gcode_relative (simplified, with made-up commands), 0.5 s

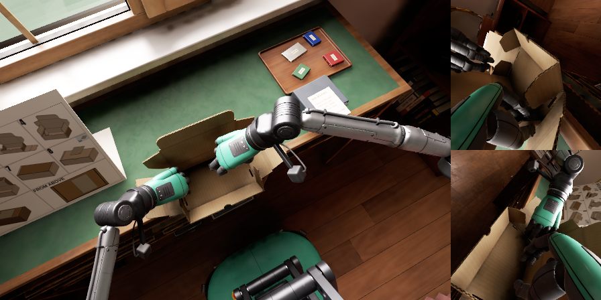R 431 -36 879, 15 -2 -99, 9 100 0, 31, tips 15 26 123, 24 72 125, 6 72 125, -10 40 66, -22 39 59. L 471 118 808, 43 -7 -90, 15 99 0, 0, tips 14 -36 124, 26 -49 125, 6 -49 125, -10 -43 56, -22 -42 51. Base. Camera 256 43 1476, 34 -12 -93, -45 -89 -5

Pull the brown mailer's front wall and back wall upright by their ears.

T1 G91 G1 X0.0 Y0.0 Z0.0 A0.0 B0.0 C0.0 S34.7
T2 G91 G1 X1.1 Y-0.2 Z4.1 A-0.1 B-0.7 C0.1 S0.0
